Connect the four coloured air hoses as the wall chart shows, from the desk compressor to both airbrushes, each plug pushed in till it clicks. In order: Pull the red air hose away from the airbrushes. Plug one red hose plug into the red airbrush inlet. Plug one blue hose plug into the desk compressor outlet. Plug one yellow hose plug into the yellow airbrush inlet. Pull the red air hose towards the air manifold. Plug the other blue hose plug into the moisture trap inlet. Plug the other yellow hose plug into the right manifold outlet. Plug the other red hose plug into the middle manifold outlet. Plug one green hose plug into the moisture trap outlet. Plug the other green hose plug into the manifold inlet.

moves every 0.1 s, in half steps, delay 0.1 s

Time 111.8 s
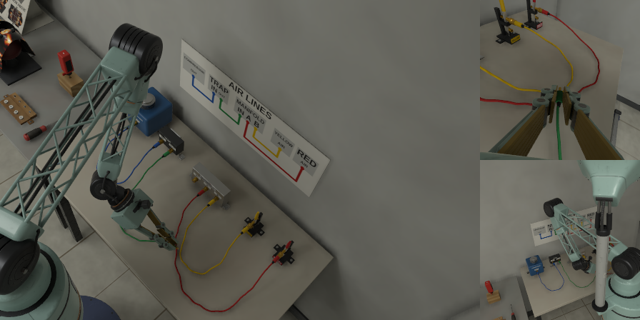C556 R487891411570566474471493404013e451733489

R506498577496460501500
R506498577496460501500
R507498576496460501500
R507498576497460502500
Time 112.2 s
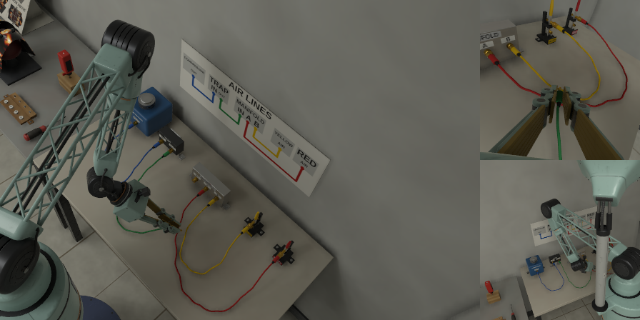C556 R489890428575566491499488401013e447732490

R506498574496462505500
R506498570499462508500
R505500565501460509500
R506500560505460511500
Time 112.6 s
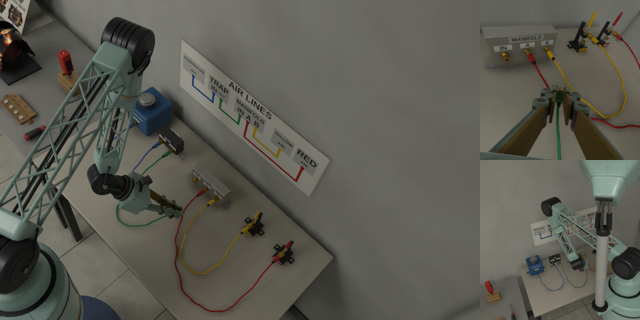C556 R490890443572569508525484405013e451727487

R505500555507460513500
R507498551508460511500
R508500549513460511500
R506500547516460508500
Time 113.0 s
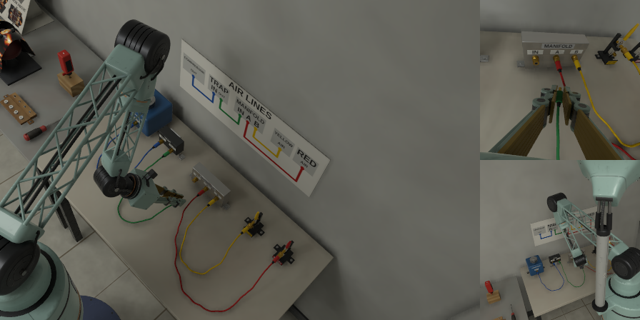C556 R491890455563572528550489414013e466724479

R511502546518464504500
R515506546518468502500
R520508545516474501500
R520508538511480502500
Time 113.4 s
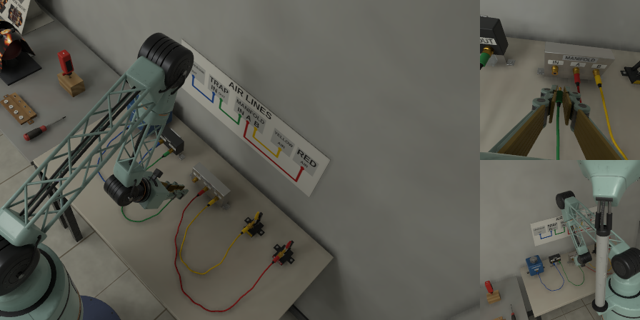C556 R493891465554570547568497427013e481728470

R512506521506488501500
hold
hold
hold
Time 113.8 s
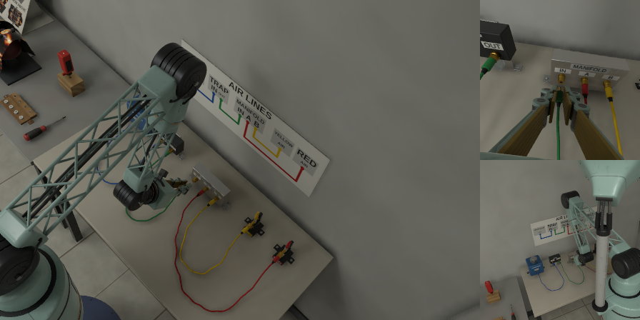C556 R495891469550568553573499432013e486729467

R500500500
R501500502
R507500507501502502500
R514500512501504502500
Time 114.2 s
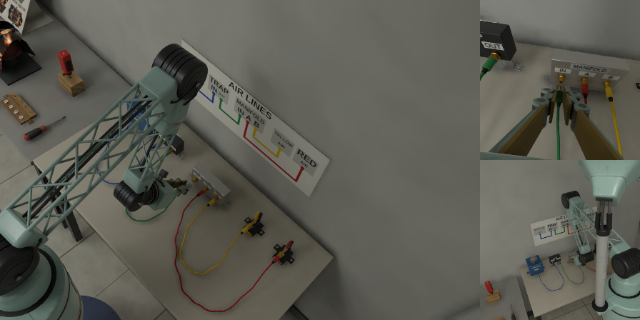C556 R495891469550568553573500432013e486729466

R513500515
R511498512
R510498510
R511500512
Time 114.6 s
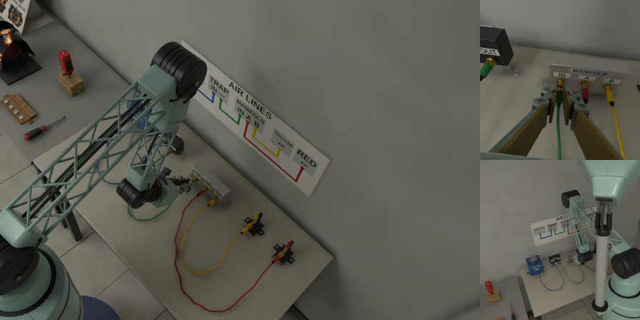C556 R498891472550568553572500431013e486726466

R512500513502500499500
R514500517
R514500517503500498500
R518498519
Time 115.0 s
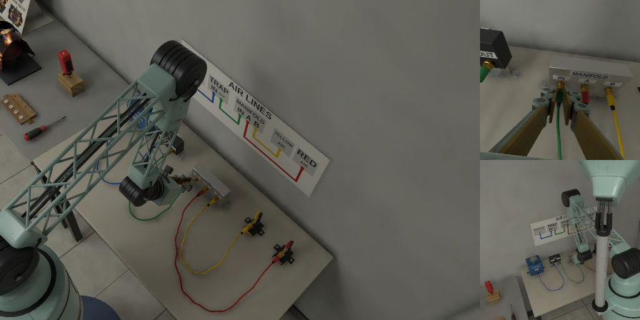C556 R499892473550569552572500431013e486725465

hold
R511500512
R505500507502500496500
R501500502500500497500
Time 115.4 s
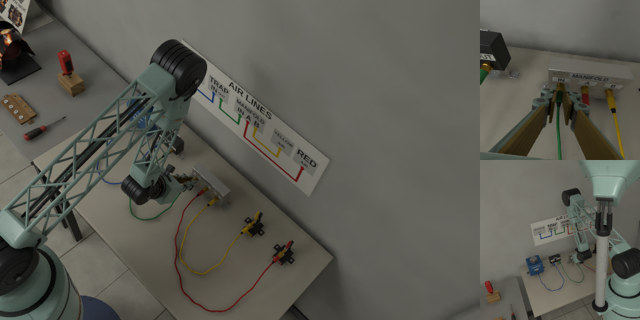C556 R500891474550569552572500431014e486724465

R499500498500500500500
R498500497
hold
R497500495
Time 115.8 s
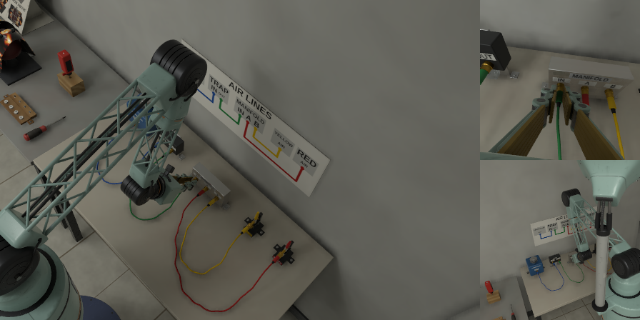C556 R500892474550568553572500431014e486725465

hold
hold
R495500496498500501513
hold
hold
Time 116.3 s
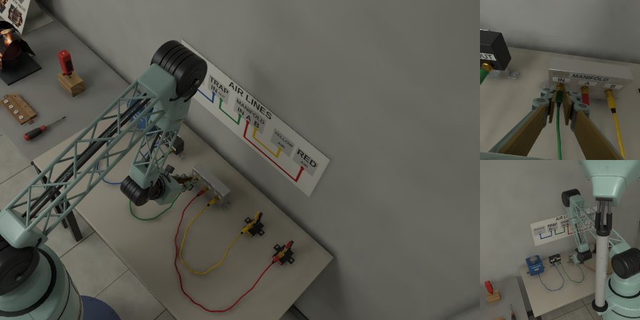C556 R500892474550569553572500431016e486725466

R500498500
hold
hold
R498490497
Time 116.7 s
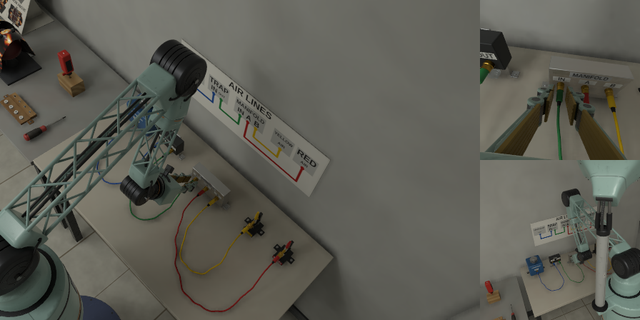C556 R499891474550569552572500431027e486724465

R491472491
R488446487498500501533
R487426485493500505500
R489416488491500509500
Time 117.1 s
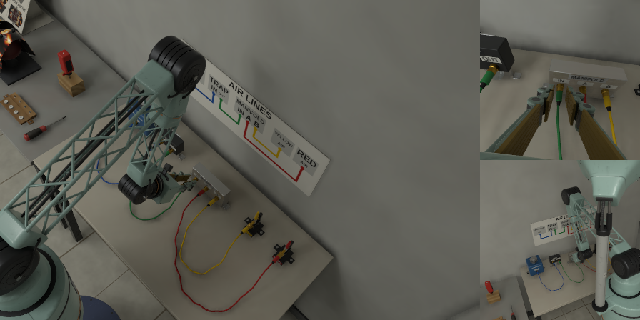C556 R498883472550569552572500431027e483712462

R491416491490502510500
R495424493490500510500
R496436498
R499450498
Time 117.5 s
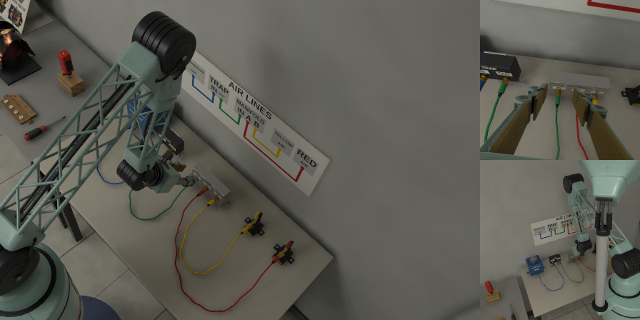C556 R496867470546575548572500431060e475687452

R501472502
hold
R500500500
hold
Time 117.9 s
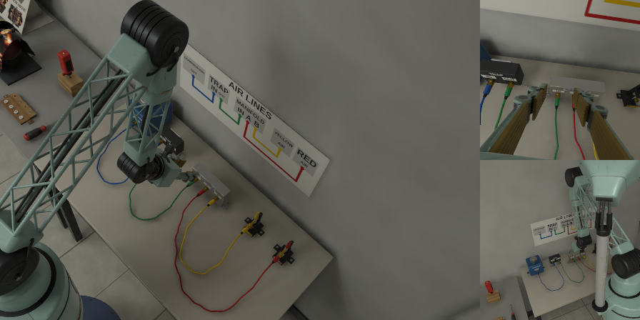C556 R496861470545576547572500431060e473682449

hold
hold
hold
hold
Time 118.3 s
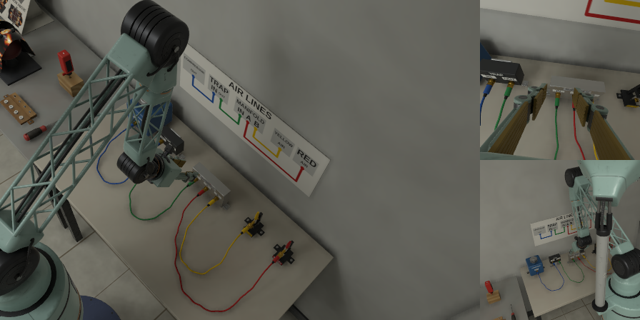C556 R496862470545576547572500431060e473682449

hold
hold
hold
hold
